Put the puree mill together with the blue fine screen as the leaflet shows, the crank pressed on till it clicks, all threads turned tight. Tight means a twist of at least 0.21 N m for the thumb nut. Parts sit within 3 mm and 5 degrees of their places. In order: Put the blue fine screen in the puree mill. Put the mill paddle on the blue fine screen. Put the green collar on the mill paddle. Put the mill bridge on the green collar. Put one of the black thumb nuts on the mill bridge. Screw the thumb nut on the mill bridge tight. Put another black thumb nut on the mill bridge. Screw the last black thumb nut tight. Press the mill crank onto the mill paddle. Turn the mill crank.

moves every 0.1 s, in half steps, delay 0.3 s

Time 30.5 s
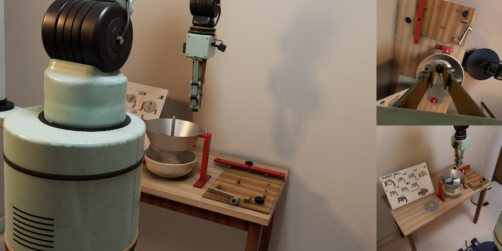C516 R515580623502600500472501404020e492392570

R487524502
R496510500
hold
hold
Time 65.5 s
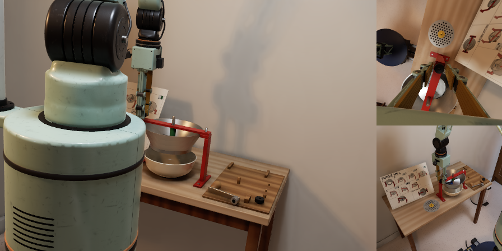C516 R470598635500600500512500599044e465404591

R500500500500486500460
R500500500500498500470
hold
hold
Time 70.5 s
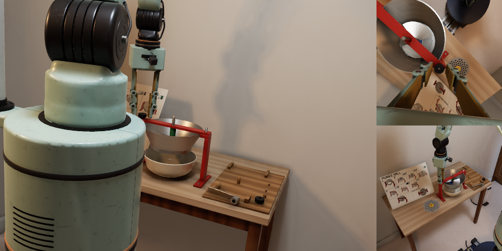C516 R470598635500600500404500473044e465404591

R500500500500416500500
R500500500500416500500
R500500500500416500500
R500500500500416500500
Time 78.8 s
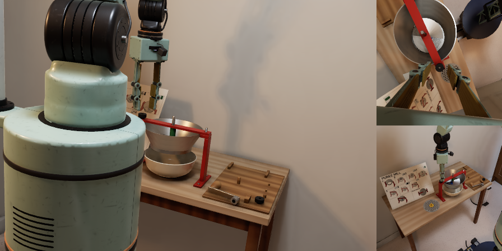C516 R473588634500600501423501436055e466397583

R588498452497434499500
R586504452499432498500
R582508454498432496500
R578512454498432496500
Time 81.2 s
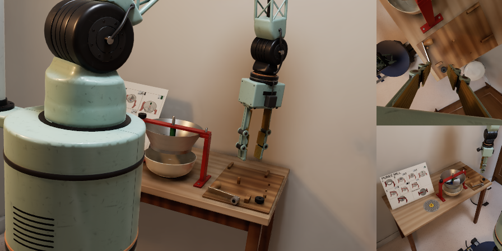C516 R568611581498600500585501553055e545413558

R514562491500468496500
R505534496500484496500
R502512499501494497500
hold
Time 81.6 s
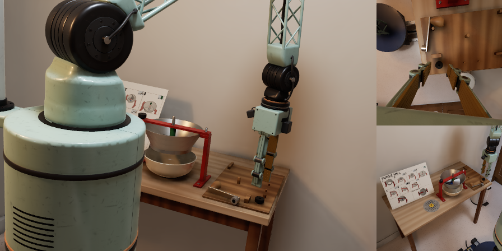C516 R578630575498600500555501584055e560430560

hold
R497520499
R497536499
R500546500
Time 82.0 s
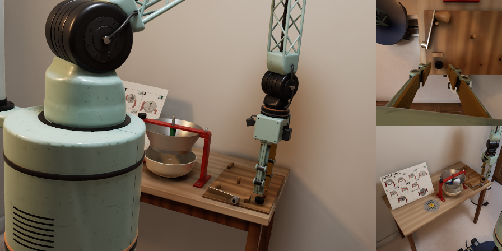C516 R578634575500600500548500588055e562433561

R503540501
R500530500
R500520500
hold
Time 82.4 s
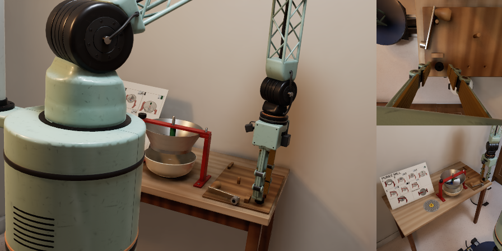C516 R578640575500600500548500588055e564439563

hold
hold
R500500500500500500460
R500500500500500500460
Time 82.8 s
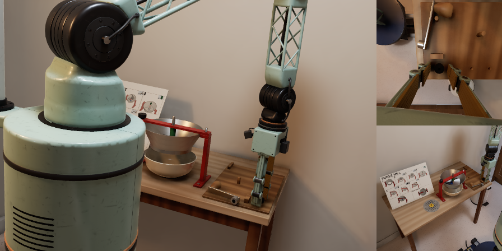C516 R578645575500600500548500588055e566443565

R500500500500500500460
R500500500500500500460
R500500500500500500470
hold
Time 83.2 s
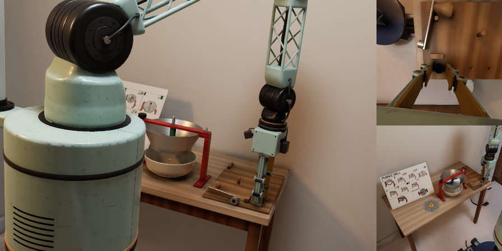C516 R578645575500600500548500588036e566443565

hold
hold
R498466501500498500500
R495428503500492500500
R480398514500476500500
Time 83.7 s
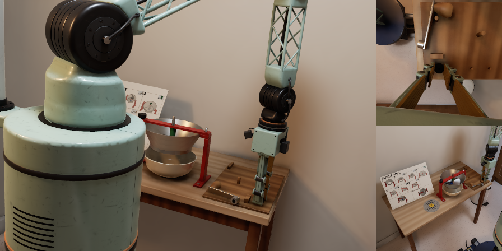C516 R578645575500600500548500588028e566443565

R463396529498460501500
R446400541496450502500
R437404550496444502500
R429412556499440503500
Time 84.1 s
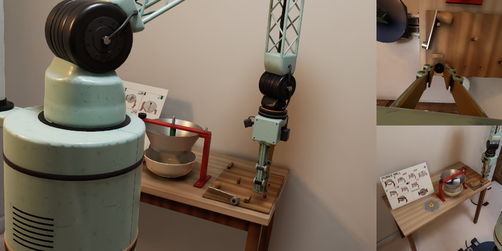C516 R577632576501600501541498591028e559431562

R425418560499438503500
R421422562500436504500
R419426563498436505500
R416434565500440504500
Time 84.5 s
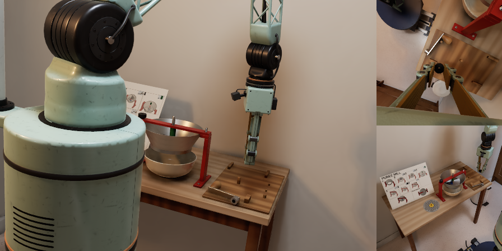C516 R564612586502600500502500600028e541413563

R413440568500442504500
R415452567500448504500
R421466562500456504500
R442492545502470504500
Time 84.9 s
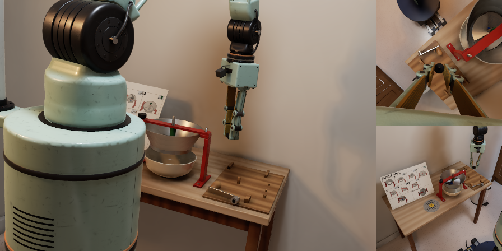C516 R547596599501600500458501591028e521401565

R463510529502480504500
R483514515
hold
hold
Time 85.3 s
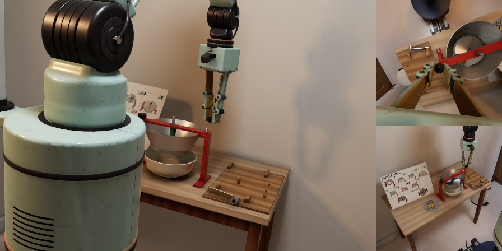C516 R532589611501600499432502573028e506397569

hold
R500510500
R500520500
R501528502
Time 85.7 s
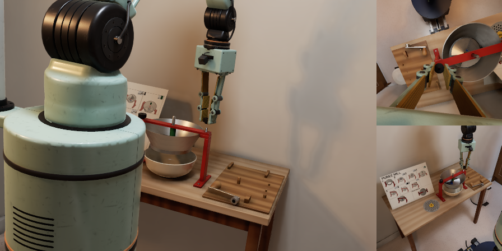C516 R530591613500600500429500571028e506398571

R500526500
R500522500
R500520500502506499500
R500512500502534499500
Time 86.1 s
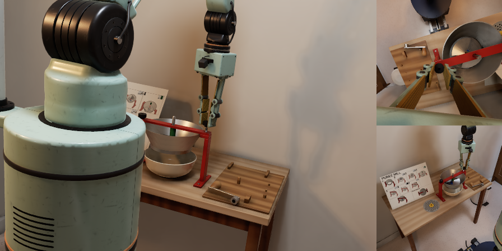C516 R530594613499600500429500571028e508401573

R502504499500564500500
R502504499500582500500
R500504500500584500500
R500504500500584500500
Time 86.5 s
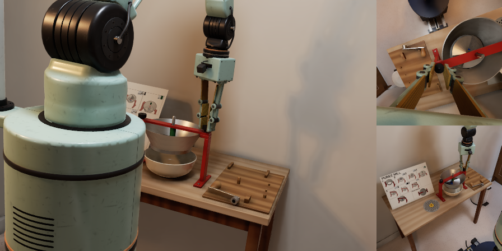C516 R530598613500600500437500577028e509403575

R500504500500584500500
R500504500500586500500
R502504499500586500500
R500504500500584500500
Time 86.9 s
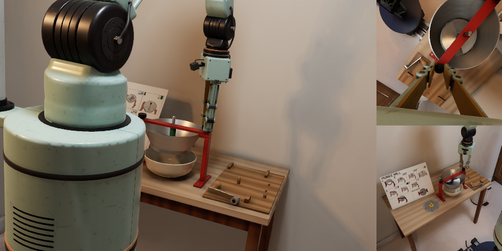C516 R530598613500600500491500600028e509403575

R500504500500586500500
R500504500500586500500
R500504500500584500500
R500504500500584500500
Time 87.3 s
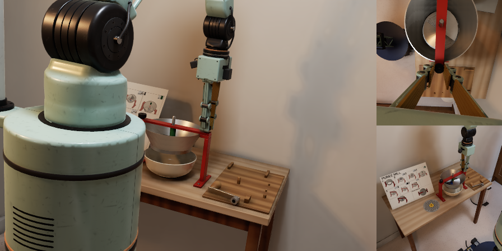C516 R530598613500600500551500586028e509403575

R500504500500584500500
R500504500500586500500
R500504500500586500500
R500504500500584500500
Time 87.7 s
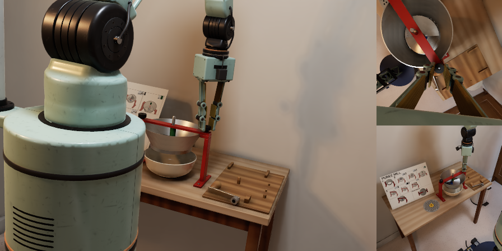C516 R529598613500600500591500541028e509403575

R500504500500584500500
R500504500500586500500
R500504500500586500500
R500504500500584500500
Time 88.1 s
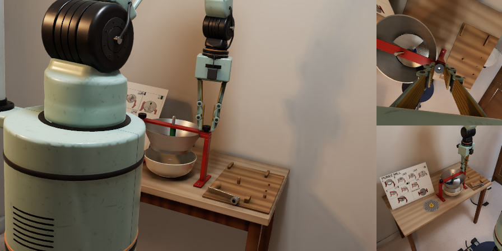C516 R529598613500600500598500480028e509403576

R500504500500584500500
R500504500500584500500
R500504500500586500500
R500504500500586500500
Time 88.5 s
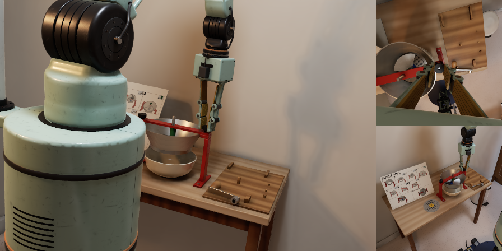C516 R529598613500600500568500427028e508403576

R500502500500584500500
R500502500500584500500
R500502500500586500500
R500502500500586500500
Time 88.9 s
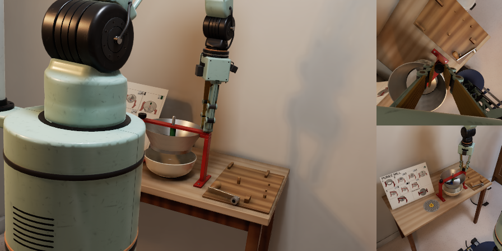C516 R529598613500600500513500401028e509403576

R500502500500584500500
R500502500500584500500
R500502500500584500500
R500502500500586500500
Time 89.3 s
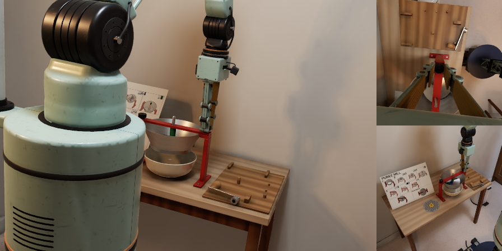C516 R529598613500600500453500412028e509403576

R500502500500586500500
R502502499500584500500
R500502500500574500500
R500502500500562500500
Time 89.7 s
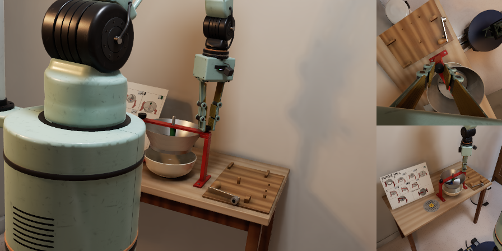C516 R529598613500600500411500455028e509403576

R500502500500538500500
hold
hold
R500502500500500500515
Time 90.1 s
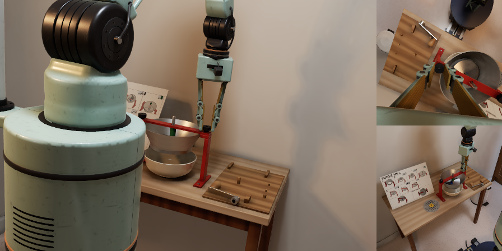C516 R529598613500600500400500507028e509403576

hold
hold
hold
hold
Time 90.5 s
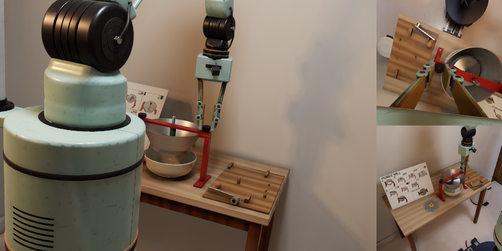C516 R529598613500600500401500514028e509403576

hold
R500500500500498500500
R500500500500470500500
R500500500500436500500
R500500500500418500500
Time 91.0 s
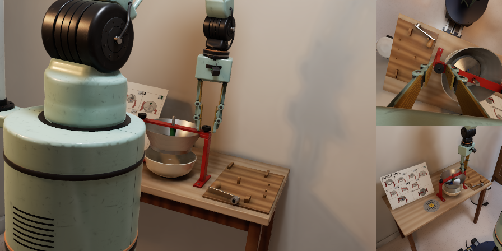C516 R529598613500600500401500514044e509403576

R500500500500416500500
R500500500500416500500
R500500500500416500500
R500500500500418500500
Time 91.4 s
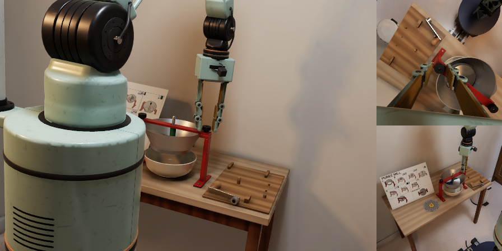C516 R529598613500600500403500476044e509403576

R500500500500418500500
R500500500500416500500
R500500500500416500500
R500500500500416500500
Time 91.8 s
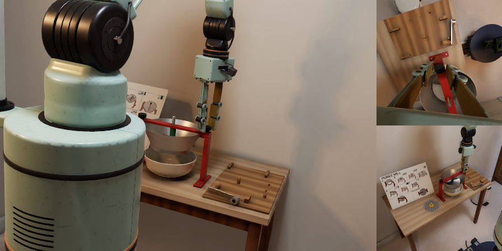C516 R529598613500600500435500424044e509403576

R500500500500418500500
R500498500500418500500
R500498500500416500500
R500500500500416500500
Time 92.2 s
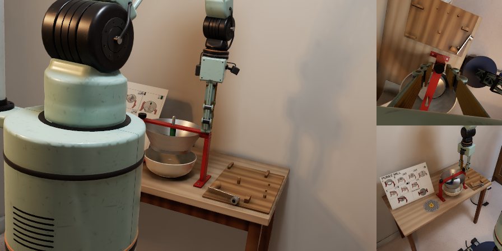C516 R529598613500600500491500400044e509403576

R500502500500416500500
R502500499500418500500
R502500499500416500500
R500500500500416500500
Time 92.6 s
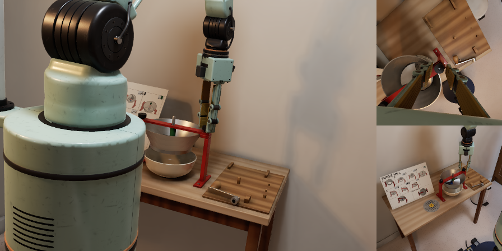C516 R529598613500600500551500414044e509403576

R498500501500416500500
R500498500500416500500
R500500500500418500500
R500500500500418500500
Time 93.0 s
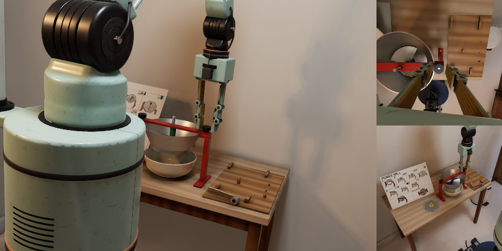C516 R530598613500600500591500459044e509403576

R500500500500416500500
R500500500500416500500
R500500500500416500500
R500500500500416500500
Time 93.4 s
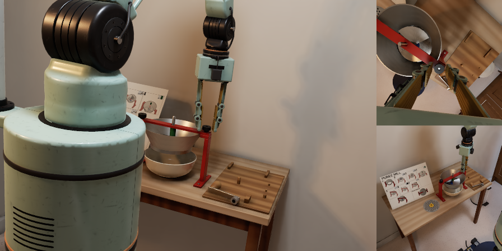C516 R529598613500600500598500519044e509403576

R499500498500418500500
R500500500500418500500
R500500500500424500500
R500498500500436500460
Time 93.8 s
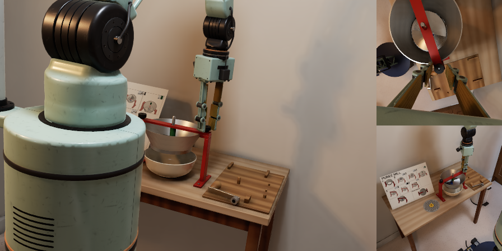C516 R529598613500600500568500573044e509403576

R500500500500462500460
R500500500500486500460
R500500500500500500460
R500500500500502500469
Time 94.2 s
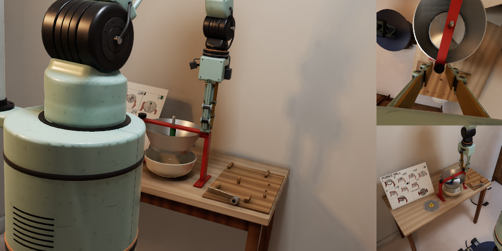C516 R529598613500600500520500598044e509403576

hold
R500500500500504500500
R500500500500530500500
R500500500500564500500
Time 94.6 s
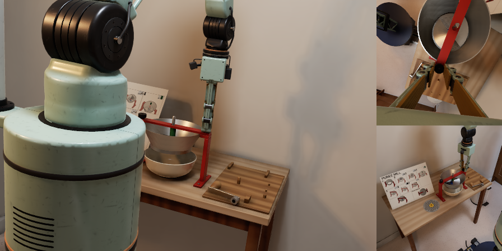C516 R529598613500600500514500599029e509403576

R500500500500582500500
R500500500500584500500
R500500500500582500500
R500500500500584500500
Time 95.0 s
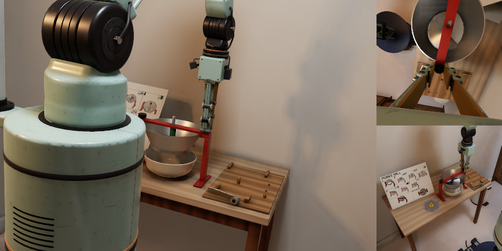C516 R529598613500600500536500593028e509403576

R500500500500584500500
R500500500500584500500
R500500500500584500500
R500500500500584500500
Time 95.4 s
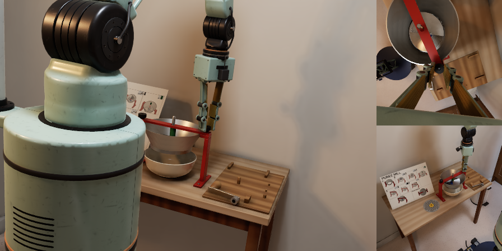C516 R529598613500600500583500555028e509403576

R500500500500584500500
R500500500500582500500
R500500500500582500500
R500500500500584500500
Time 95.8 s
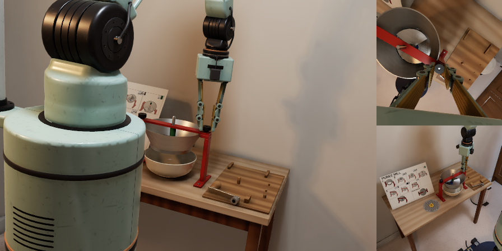C516 R529598613500600500600500496028e509403576

R500500500500584500500
R500500500500584500500
R500500500500584500500
R500500500500584500500
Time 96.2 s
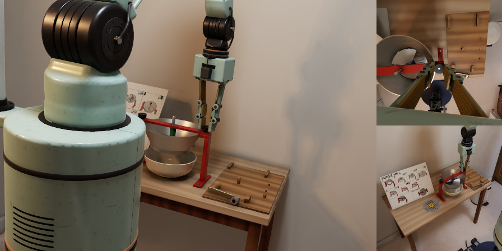C516 R529598613500600500579500439028e509403576

R500500500500584500500
R500500500500584500500
R500500500500582500500
R500500500500582500500
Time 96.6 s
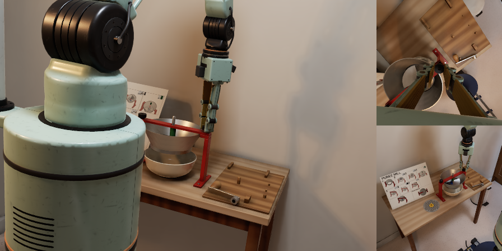C516 R529598613500600500529500404028e509403576

R500500500500584500500
R500500500500584500500
R500500500500584500500
R500500500500584500500
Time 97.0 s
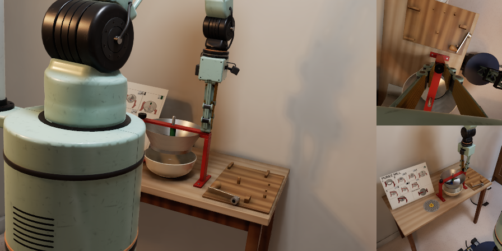C516 R529598613500600500469500405028e509403576

R500500500500584500500
R500500500500584500500
R500500500500582500500
R500500500500576500500
